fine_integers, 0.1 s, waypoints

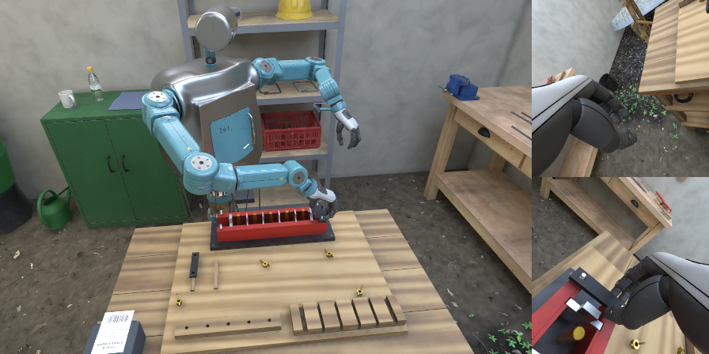R 531 13 954, -3 3 -100, 66 75 0, 16, tips 16 30 124, 22 61 126, 5 61 125. L 421 331 1056, 0 0 -100, -100 0 0, 23, tips 15 -28 124, 22 -66 125, 5 -66 125. Base. Camera 1002 -763 1716, -57 60 -56, 74 67 -3
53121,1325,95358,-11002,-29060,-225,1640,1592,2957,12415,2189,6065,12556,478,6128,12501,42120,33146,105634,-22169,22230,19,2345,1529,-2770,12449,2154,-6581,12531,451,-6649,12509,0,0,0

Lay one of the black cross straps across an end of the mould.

53082,1343,94894,-10969,-28973,-343,183,1806,5136,11713,2042,4453,11944,422,5570,12257,42123,33139,105618,-22177,22269,-67,2366,1536,-2761,12451,2151,-6554,12535,454,-6690,12602,21,18,7
